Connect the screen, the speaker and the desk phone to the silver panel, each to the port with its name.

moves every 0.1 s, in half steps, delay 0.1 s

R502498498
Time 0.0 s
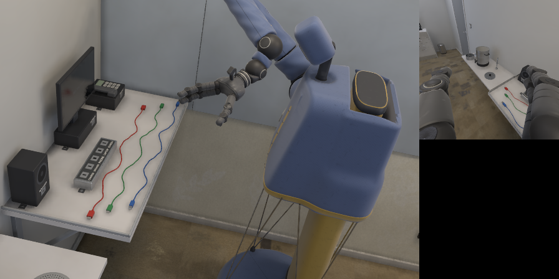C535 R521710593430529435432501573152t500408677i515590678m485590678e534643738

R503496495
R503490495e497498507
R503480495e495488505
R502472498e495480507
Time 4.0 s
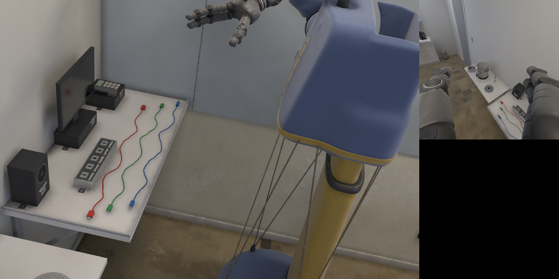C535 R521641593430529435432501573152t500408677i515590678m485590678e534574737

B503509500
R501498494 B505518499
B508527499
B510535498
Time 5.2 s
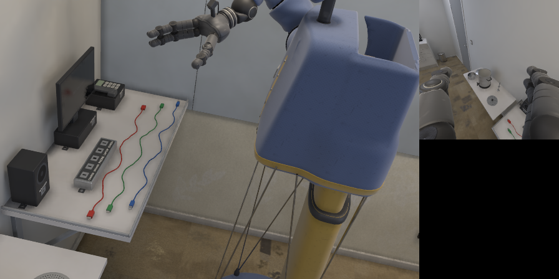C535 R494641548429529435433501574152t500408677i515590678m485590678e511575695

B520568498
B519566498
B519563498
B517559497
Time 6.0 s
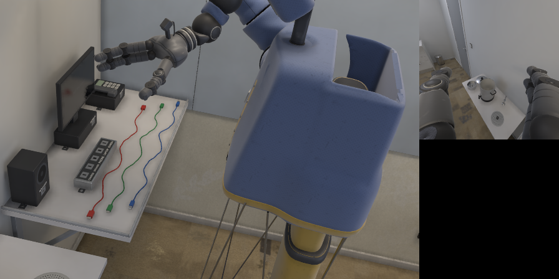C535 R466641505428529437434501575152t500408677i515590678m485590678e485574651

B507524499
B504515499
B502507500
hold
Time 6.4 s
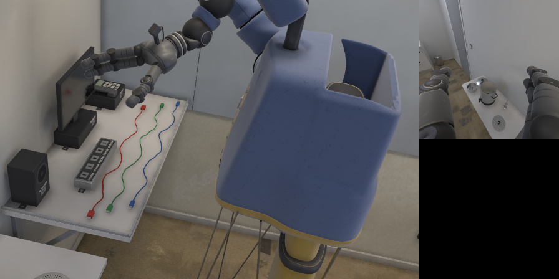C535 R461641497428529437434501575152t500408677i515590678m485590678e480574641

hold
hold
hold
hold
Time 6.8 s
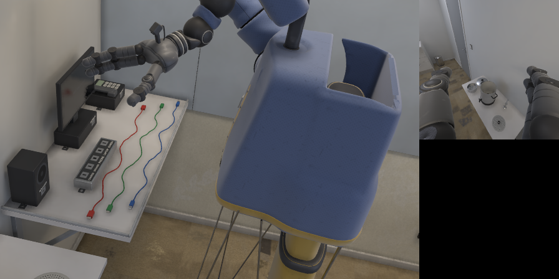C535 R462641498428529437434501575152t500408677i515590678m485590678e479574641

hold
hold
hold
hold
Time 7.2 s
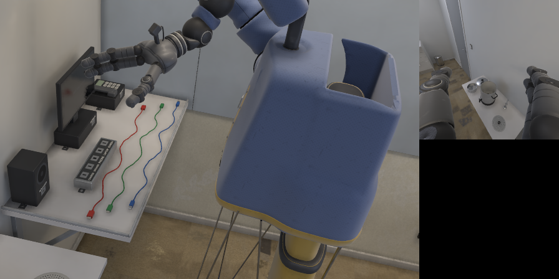C535 R462641497428529437434501575152t500408677i515590678m485590678e479574641

hold
hold
hold
hold
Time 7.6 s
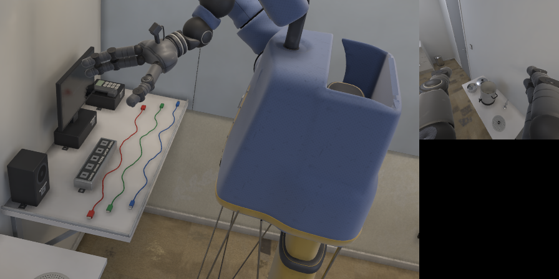C535 R462641497428529437434501575152t500408677i515590678m485590678e479574641

hold
hold
hold
hold
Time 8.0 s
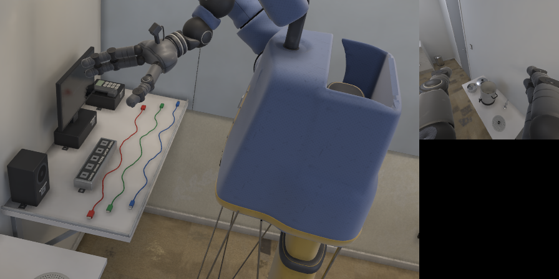C535 R462641497428529437434501575152t500408677i515590678m485590678e479574641

hold
R492520500498504492500t500508500i500492500m500492500
R480544504494508483500t500512500i500488500m500488500
R470570511490512472500t500511500i500489500m500489500
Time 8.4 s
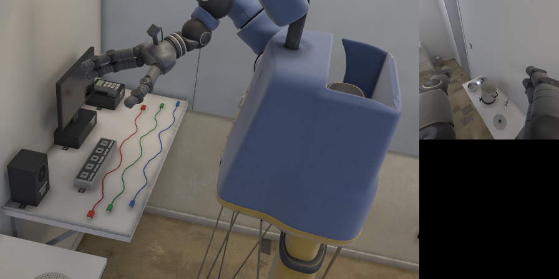C535 R460645498428532438436506577144t500415677i515583679m485583679e477577641

R463586516486514466500t500509499i500490499m500490499
R460596521486516462500t500507499i500489499m500489499e455586537
R460598523487516462500t500506500i500489500m500489500e460588540
R460598523487518462500t500506500i500488500m500488500e462592541
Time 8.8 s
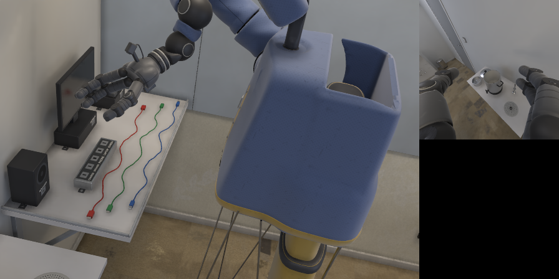C535 R451666503432544442450530581121t500426677i515569678m485569678e468593647

R462596525486520462500t500507500i500488500m500488500e465598545
R465598526486520464500t500508500i500488500m500488500e470602548
R465598528488520466500t500508500i500488500m500488500e476600550
R467600534488522466500t500509500i500488499m500488499e483598551
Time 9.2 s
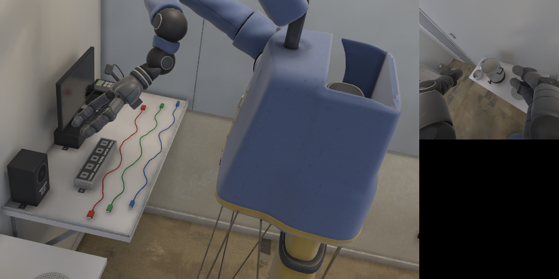C535 R444684508436554445470547583101t500433677i515557678m485557678e462608652

R471598535488522466500t500509500i500488495m500488495e488596550
R474598539489524468500t500509500i500488489m500488489e494588548
R476596540489526470500t500510500i500487484m500487484
R479596544489526470500t500510499i500489487m500489487
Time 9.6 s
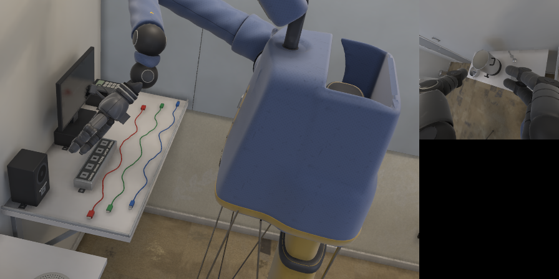C535 R437709518443566451500560580070t500445677i515538667m485538667e459631663

R479594546489528470500t500512493i500490493m500490493
R482596549492528471500t500512487i500492498m500492498
R483596551492530473500t500512483e514570544
R487594552492532473500t500511488
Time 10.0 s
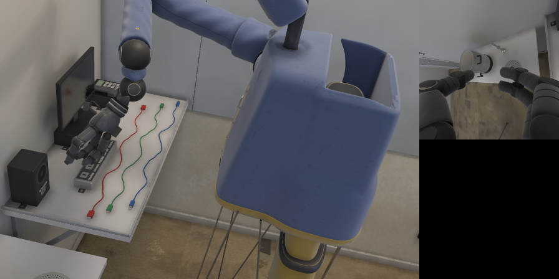C535 R433727528448573456526563573046t500460667i515528660m485528660e460644670

R492592555492532473500t500509494
R496590556494532473500t500507499
R499590560494534475500t500496504i500498499m500498499
R503590561496536474500t500503501i500492497m500492497e519552531
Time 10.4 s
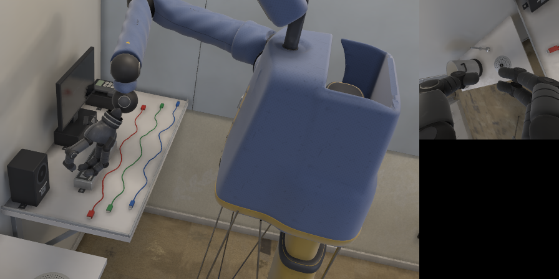C535 R431750542454581464557558558034t500470659i515526660m485526660e464661679

R507588562496536474500t500503499i500501500m500501500e521542530
R513586561498536472500i500502501m500502501
R516586564500538471500
R521580565502538471500
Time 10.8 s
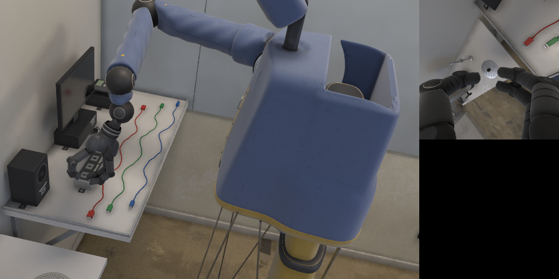C535 R433769557463589474581545537031t500472659i515525660m485525660e468670684

R531580565504540471500i500501500m500501500
R537578566506540470500
R541574565508540470500e511524514
R545570566509540467500e511520512
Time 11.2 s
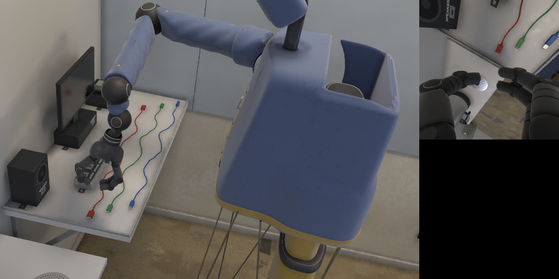C535 R440786571477596485596525512031t500473658i515526660m485526660e471677687

R549570565509540467500e512526510
R548572559510538469500
R540568553509532474500
R528560535506522482500
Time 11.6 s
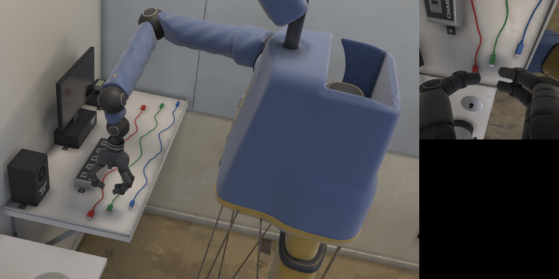C535 R450801585495600494599504486031t500473658i515526660m485526660e473683690

R516546517504512491500
R507526503
R502510498
hold
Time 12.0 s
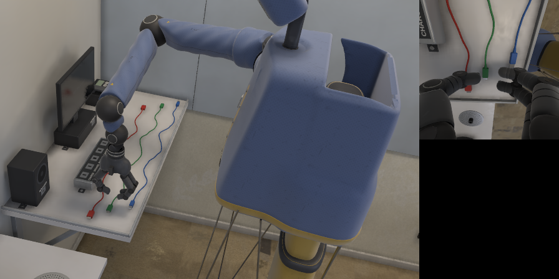C535 R452808587499600496598500480031t500473658i515526660m485526660e474688689

hold
hold
hold
hold
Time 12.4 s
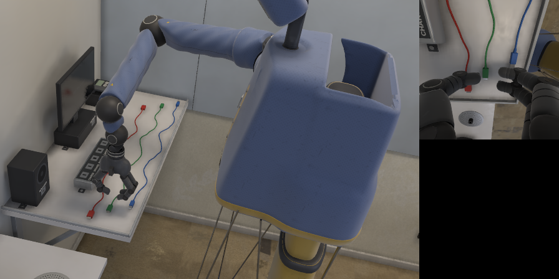C535 R452808587499600496598500481031t500473658i515526660m485526660e474688689

R503496495
hold
R501496496
hold
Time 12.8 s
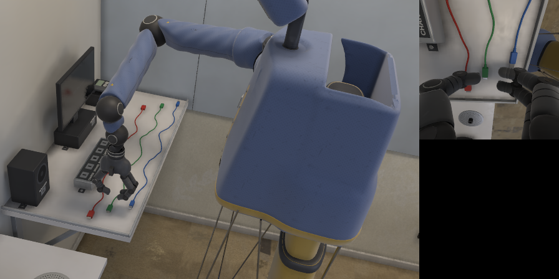C535 R452808587499600496598500480031t500473658i515526660m485526660e474688689

hold
R498516500
R492534502
R490544502500498500500
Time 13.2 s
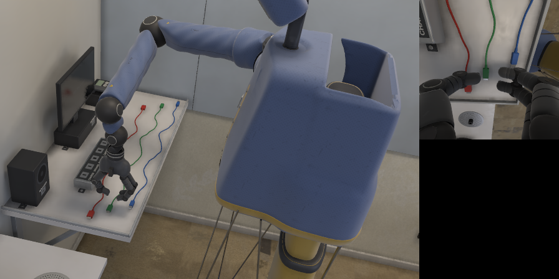C535 R452811587499600496598500480031t500473658i515526660m485526660e474689689

R490542502
R494536501e506520501
R498526498e504512501
R500520498
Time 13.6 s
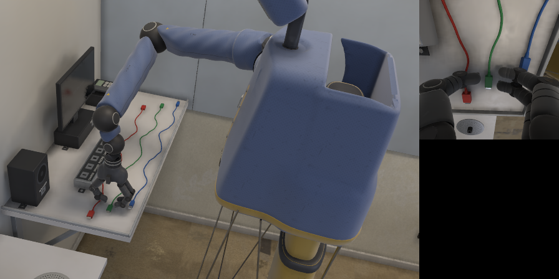C535 R450819588500600496598500481031t500473658i515526660m485526660e475694688

R502518498
R502510498
R502502498
hold
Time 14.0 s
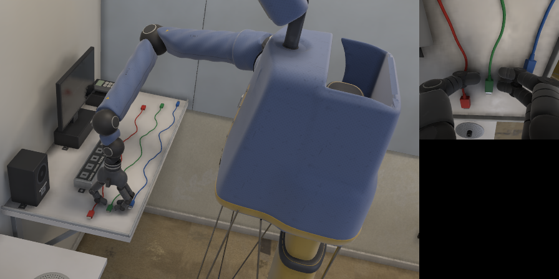C535 R450823588499600496598500481031t500473658i515526660m485526660e475696687

hold
R502500498
R502502498
R502502498
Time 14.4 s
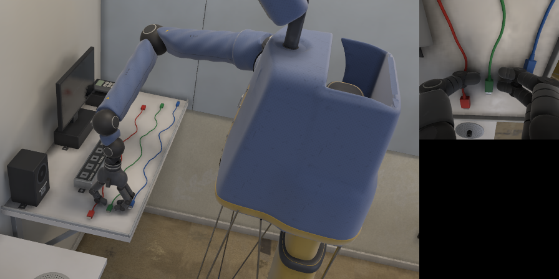C535 R450823588499600496598500481031t500473658i515526659m485526660e475696687

hold
hold
R499500494t500505500i500496501m500495500
R500498492500498500500
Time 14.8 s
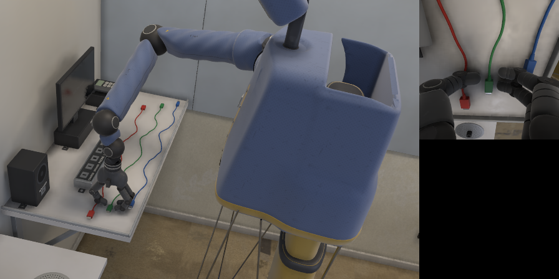C535 R450823588500600496598500481029t500473658i515525659m485526660e475696687

Ri500496501m500495500
R501500496t500503500i500496501m500495500
Ri500496501m500495500
Rt500503500i500496501m500495500
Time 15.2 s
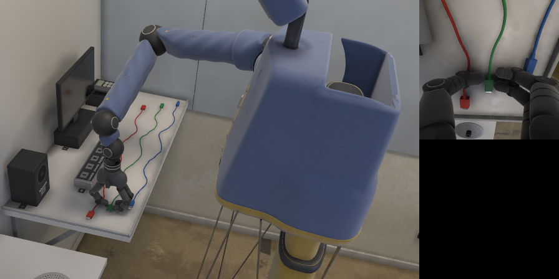C535 R449823587500600496598500482019t500478658i515520659m485519660e475697687

Rt500503500i500496501m500495500
Rt500504500i500496501m500495500
Rt500499500i500496501m500499500
Ri500495501
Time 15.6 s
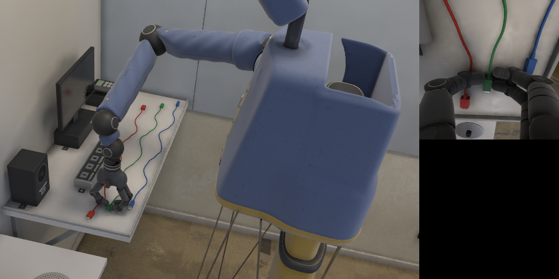C535 R449823587500600496598500482012t500480659i515515660m485516661e475696687

Ri500495500m500501499
Ri500495500
Ri500495500
hold
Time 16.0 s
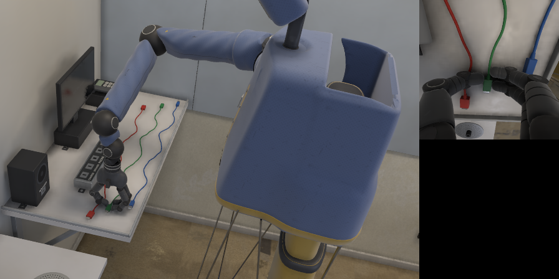C535 R449823587500600496598500482011t500479658i515509659m485517660e475697687

Ri500496501
Ri500496500
Ri500496500
Rt500505499i500498499m500497499
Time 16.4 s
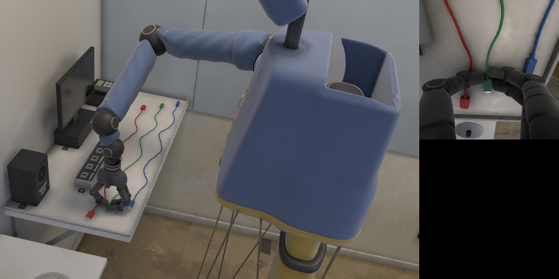C535 R449823587500600496598500482010t500478658i515506660m485517660e475697687

Rt500514494i500492495m500490495
Rt500521488i500486491m500484491
Rt500522486i500484489m500481490
Rt500519489i500486492m500484492
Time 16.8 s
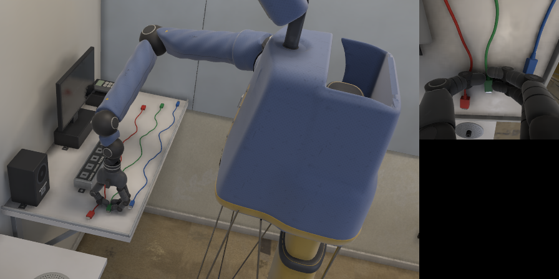C535 R449823587500600496598500482005t500482658i515504659m485516659e475697687

Rt500515492i500489494m500486494
Rt500518490i500488493m500484493
Rt500520488i500486491m500482491
Rt500522486i500484490m500480490
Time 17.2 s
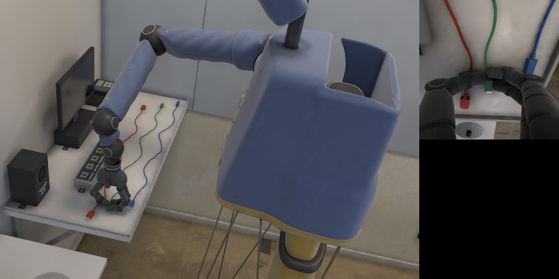C535 R449823587500600496598500482005t500483658i515504659m485516660e475697687

R502494498
R502488498i500484490
R502480498
R502472498t500518489i500487492m500483491
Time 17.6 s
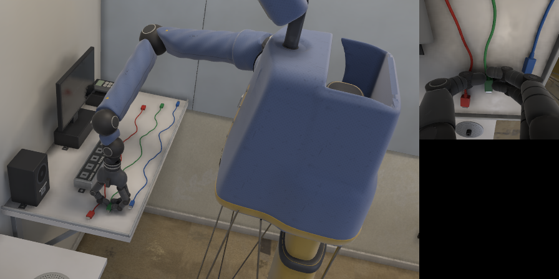C535 R449821587500600496598500482004t500483659i515503659m485516660e475695687

R502462498t500517490i500488493m500484492
R502458498
R500472498
R500490498500500500500
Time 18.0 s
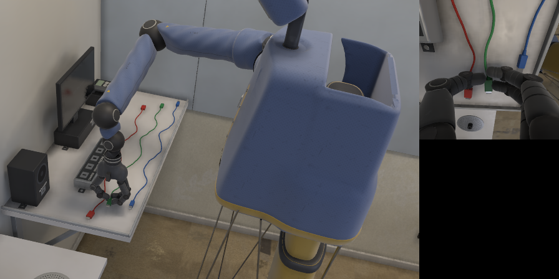C535 R449814587499600496598500482004t500483659i515503659m485516660e474691688

hold
R502498498
hold
hold
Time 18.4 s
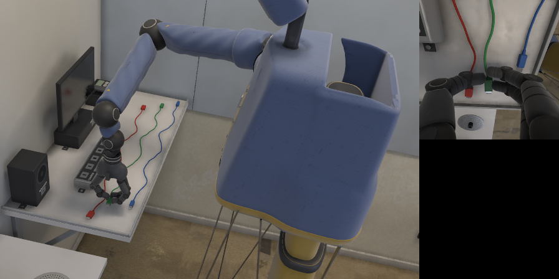C535 R449814587499600496598500482004t500483659i515503659m485516660e474691688

hold
hold
R495494497498508502500
R489488496499518504500
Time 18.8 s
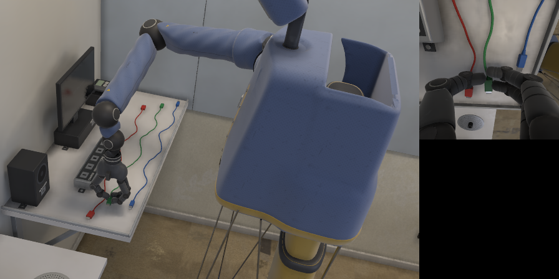C535 R449814587499600495598500480004t500483659i515503659m485516660e475692689

R481482498497528505500
R477480497497534507500e506494511
R474478495497538507500e504494509
R474476493495538507500t500519488i500487492m500483491e506496509
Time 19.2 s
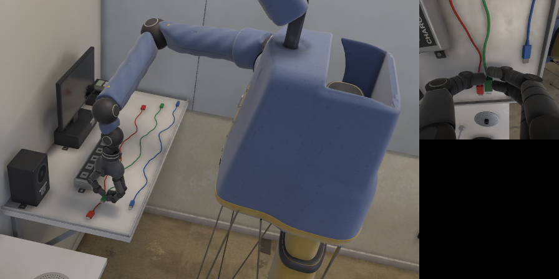C535 R444810587493600494591504458004t500483659i515503659m485516660e475691690

R472476496496538509500t500521486i500485490m500481490
R472478496498538509500t500523485i500484489m500479489
R472480496497540507500
R472482494497540505500
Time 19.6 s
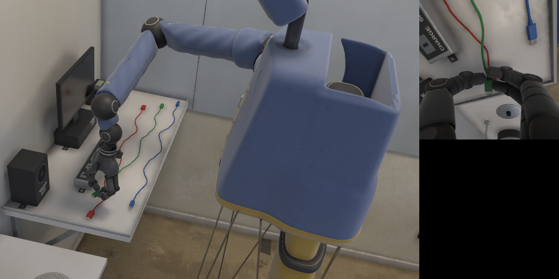C535 R438806587486599494575507434004t500483659i515503659m485516661e475690690

R472486496497540505500i500484489
R474492495498538502500
R472496494498538502500
R472498494498538500500e488502484
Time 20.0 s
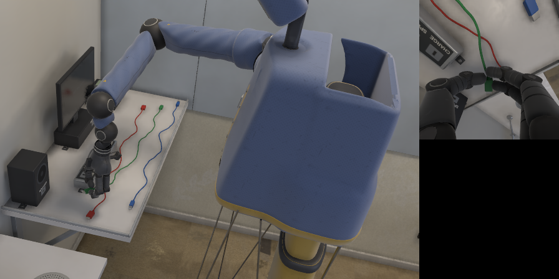C535 R431804586483598497553507415004t500483659i515502659m485516661e474691688

R472502496498540498500e484490481
R472506494497540497500e476476475
R470510494499538496500e476482473
R471512496499538494500e482498475
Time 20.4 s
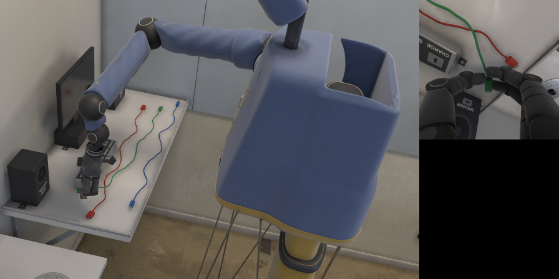C535 R426806586484599500529504404004t500483659i515502659m485516661e470689684

R472514496496540493500
R471514496497540495500
R472516496499538494500e482494473
R468516495499538494500e477482468
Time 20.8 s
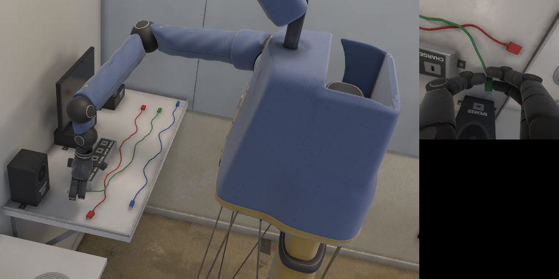C535 R420809585489599501501502400004t500483659i515502659m485516661e467690679

R451518499499534494500e481496469
R439524503499528494500e488518472
R438518507500516498500t500522485i500485490e491516477
R452512506500506500500e492508481
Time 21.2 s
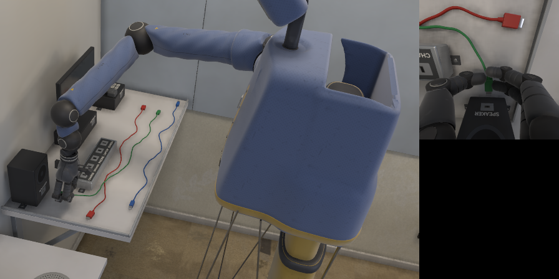C535 R409814586494600502478501403004t500483659i515502659m485516661e463689672

R472504502t500523484i500484489
R489500498t500522485i500485490
Rt500519488i500487492m500482491
R502498498t500517489i500489493m500484492
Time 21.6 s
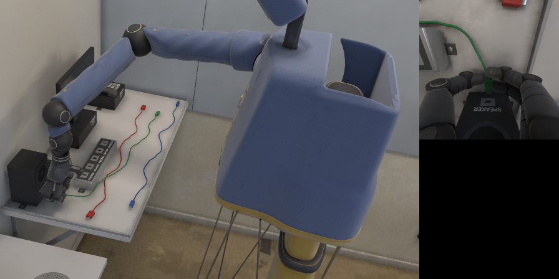C535 R403816587494600502477501403004t500483659i515502659m485516661e461690669

hold
hold
hold
R490490502498498500500
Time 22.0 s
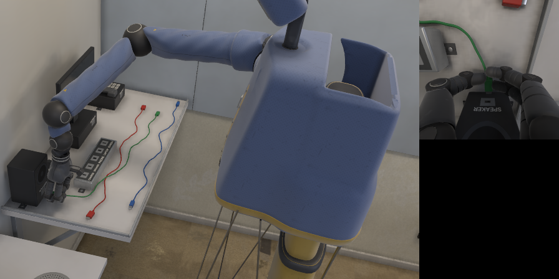C535 R403816587494600502477501403004t500483659i515502659m485516661e461690669

R481486506496498499500
R479486507
R484494503
R486500501
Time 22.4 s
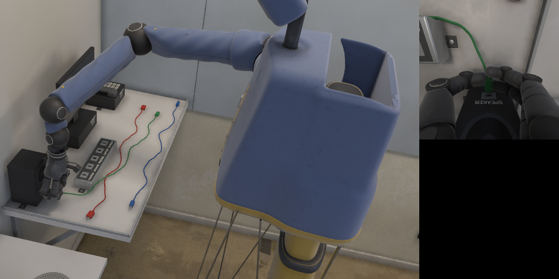C535 R399814588495600500478499403004t500483659i515502659m485516661e461689669

R488506501
R491504498
R492500500
R488496501t500519488i500488492m500483491
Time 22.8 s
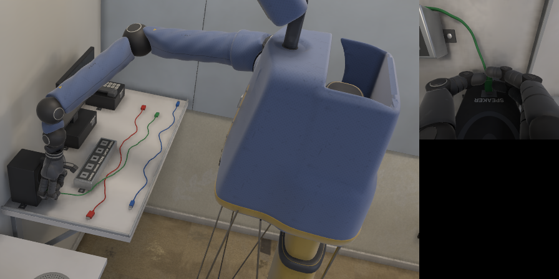C535 R397815588495600500478499403004t500483659i515502659m485516661e461690668

R482496502t500521487i500486492m500481490
R480496500t500523485i500485490m500479489
R478494501t500524484i500484489m500478488
hold
